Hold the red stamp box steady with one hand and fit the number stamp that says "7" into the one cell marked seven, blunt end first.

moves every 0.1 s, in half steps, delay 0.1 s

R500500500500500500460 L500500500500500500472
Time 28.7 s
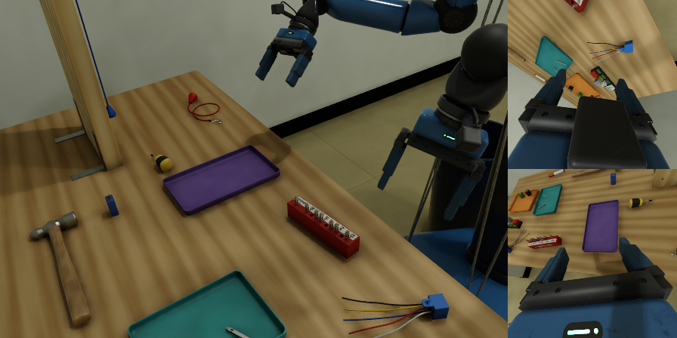C536 R502630513448561440431513572094e607600522 L550624388465593488585526454094e639598427

R500502492500496500460 L499502504504498499500
R502504480502488501460 L495508511509492499500
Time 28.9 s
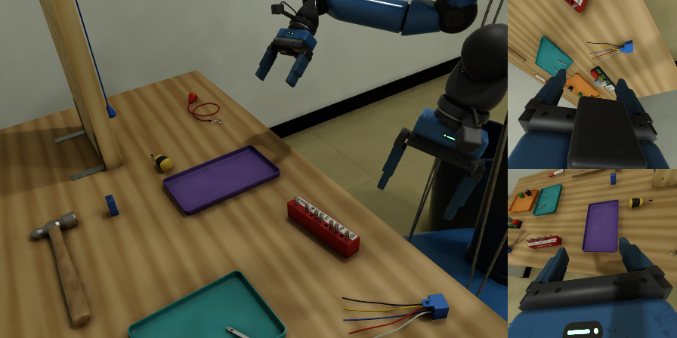C536 R502631512449561439430513571094e607600522 L550624389465593489585526455094e638598426

R503506463503478503500 L490514518515486498500
R503512449505470504460 L486520525520482496500
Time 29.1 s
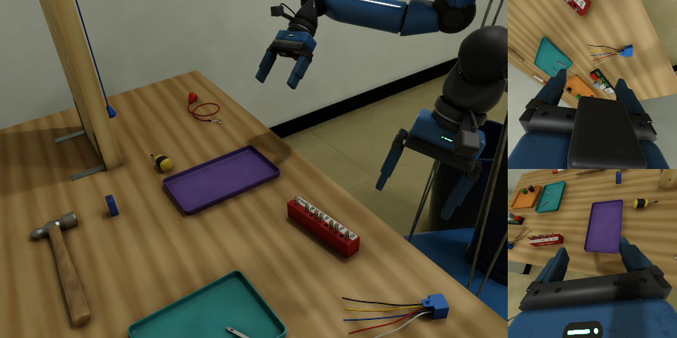C536 R502631508453561436425511565078e606600523 L549626391467594492588528461078e637598426

R503516442506466502460 L483524528524478497500
R503514442506464502460 L481524528526478497500
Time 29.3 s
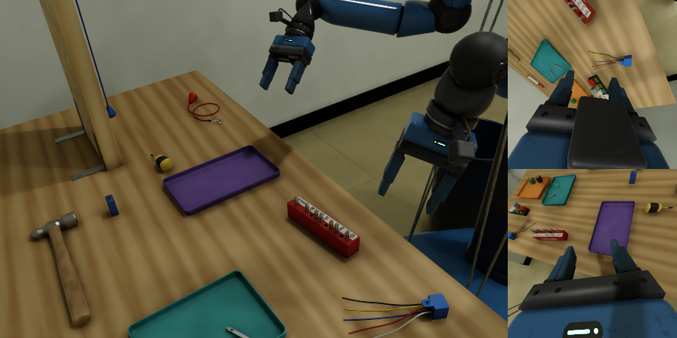C536 R502633503459562433419509558057e604600524 L548628393468595497590529468066e636597426

R506514441505464504500 L484524526526478496500
R505516443505466504500 L485524527525478495500
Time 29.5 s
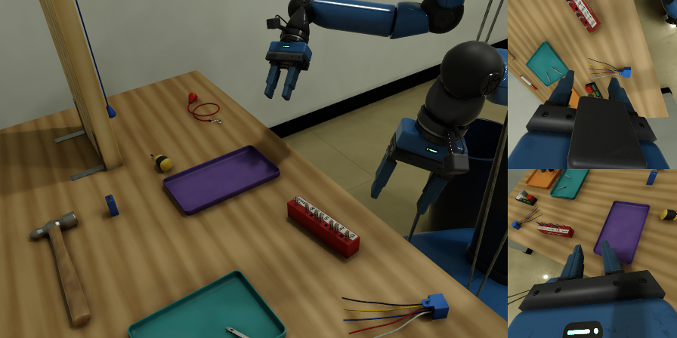C536 R502634497468563429411507546028e601600525 L546631396469595504593531479066e635597425

R506518445504466501500 L485526527524478497500
R506518445504464501500 L485528527526478497500
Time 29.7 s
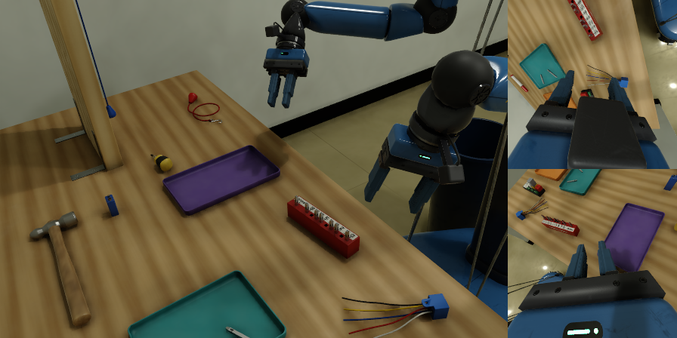C536 R503637489480564426405505531024e595600525 L544634400471595511595530493066e632596424

R504518445505464504500 L486526525526478497500
R504518445505464504500 L484526524526478497500
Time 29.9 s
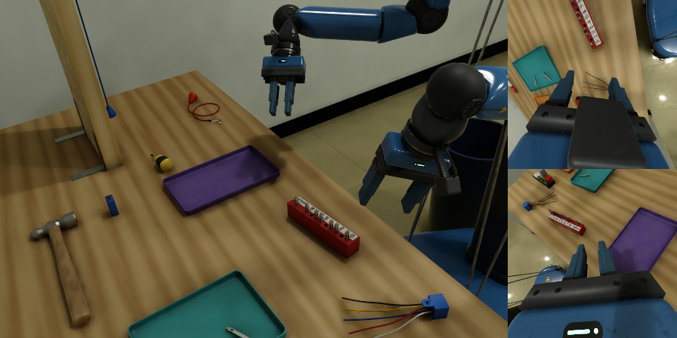C536 R504639484487565425402504520024e592600525 L542637402471594517596530502066e632596424

R506518445505466504500 L484528524526478497500
R506520447506466502500 L485528523524478497500
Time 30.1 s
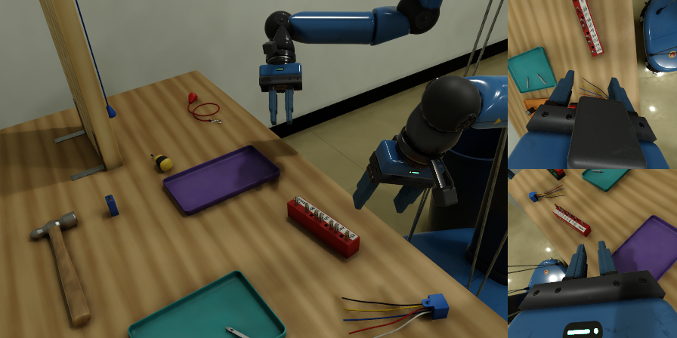C536 R504641477496567426400502507024e587600525 L541640405470592524595528513066e631596423

R505522449506464502500 L487526523524478497500
R503522449505464504500 L487526523526480497500
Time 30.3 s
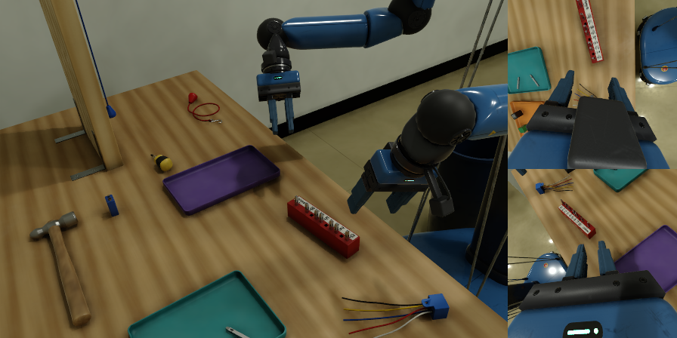C536 R505644470508569428401501490024e579598523 L539644408469590531594524526066e630595423

R505522449505466504500 L485528523526478497500
R505522451505466504500 L485528521524478497500
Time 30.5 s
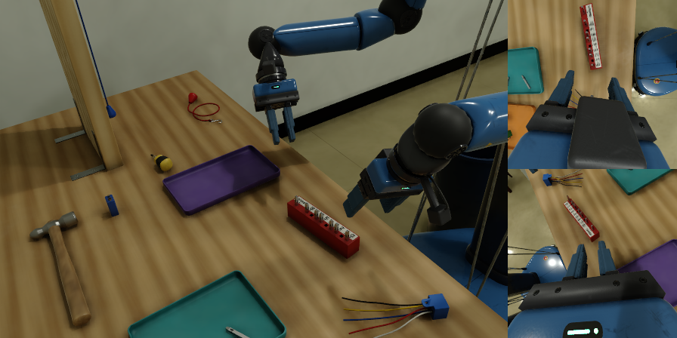C536 R505646466515570430402500479024e576598522 L537646410467587536592521533066e629595422

R505524451505466504500 L487528521524478497500
R503524451506466502500 L487528521524478497500
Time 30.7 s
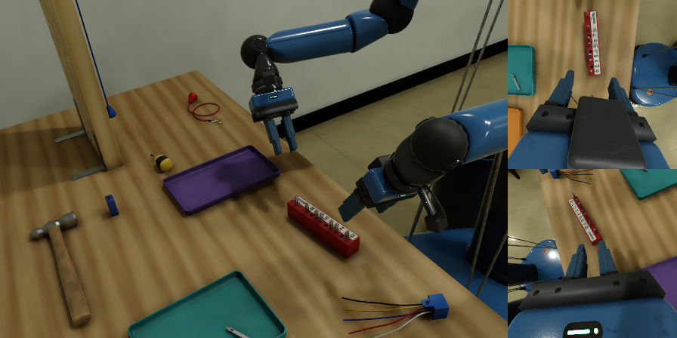C536 R506649460523571434406500466024e570596519 L536650412465584541589516543066e629595422

R501522454506466502500 L487526521524480497500
R502522459505468504500 L486524517524480497500
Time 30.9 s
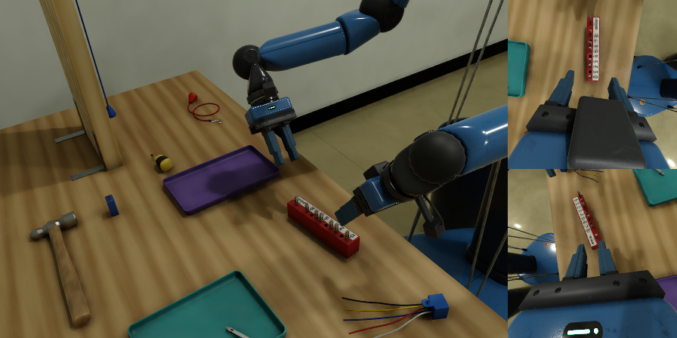C536 R506652454531573439411500454024e564593515 L534653415463581546585510552066e628594422

R502520465505474504500 L490520514520484498500
R502514473503482503500 L493516510513488498500
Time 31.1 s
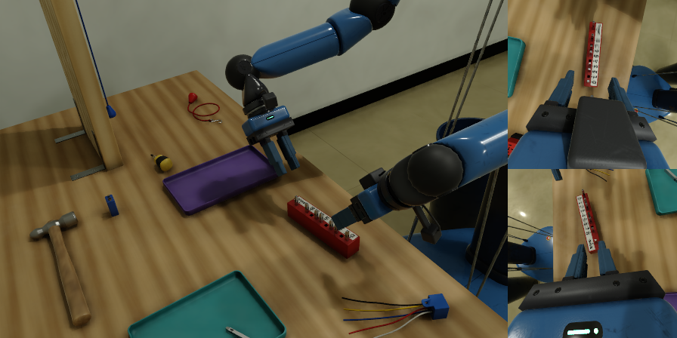C536 R506655449538575446419500442024e555588509 L532656417460576551581503559066e626594421

R503506484502488501500 L496510507509492499500
hold
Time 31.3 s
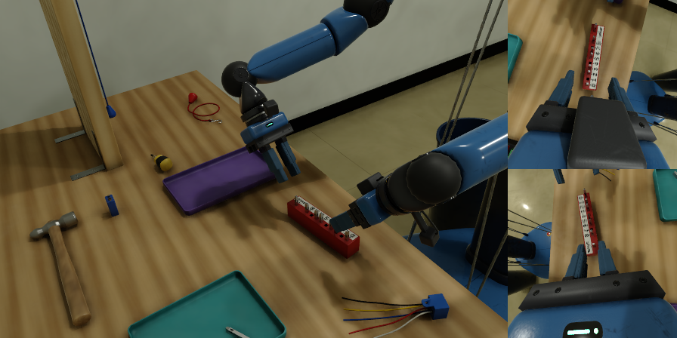C536 R506656447540575448421500439024e554587507 L532657418459575552579500562066e626594420

R500498500
hold
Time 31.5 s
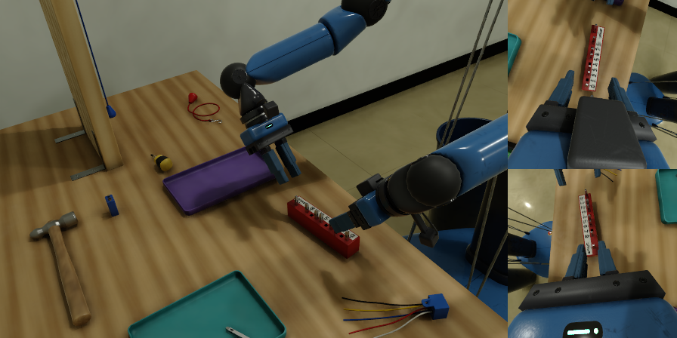C536 R507656447541575449422500438024e552586506 L532658418459575552578500562066e626593420

hold
R501506498 L496514507
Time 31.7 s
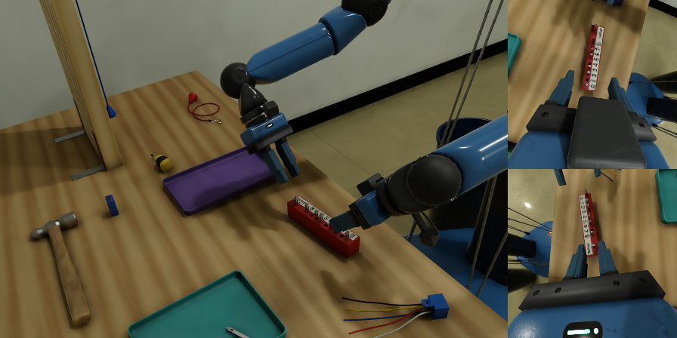C536 R506656447541575449422500438024e552586506 L532657418459575552578500562066e626593420

R506514494 L486534519
R507518492 L480546525
